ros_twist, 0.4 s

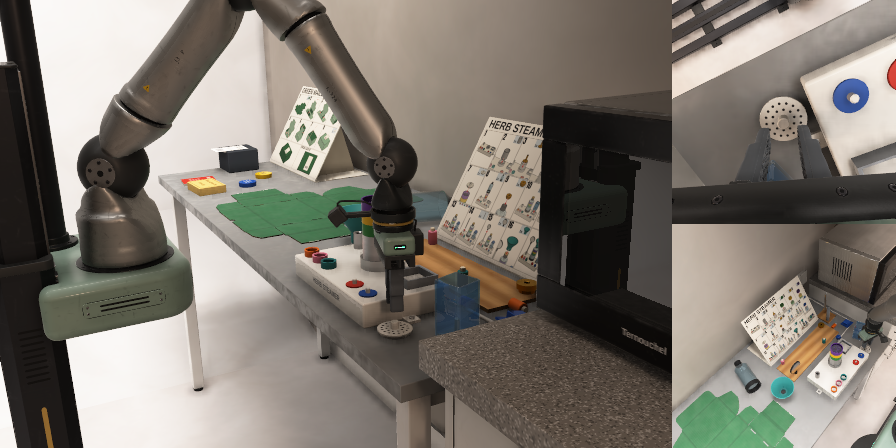R 404 -304 58, 0 0 -100, 34 94 0, 26. Base. Camera -117 -1217 491, 40 87 -28, 90 -43 -4

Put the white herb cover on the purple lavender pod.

twist: {linear: {x: -0.004, y: 0.001, z: -0.060}, angular: {x: 0.00, y: 0.00, z: 0.00}}
gripper: {position: 0.026}
cmd_vel: {linear: {x: 0.000, y: 0.000}, angular: {z: 0.000}}
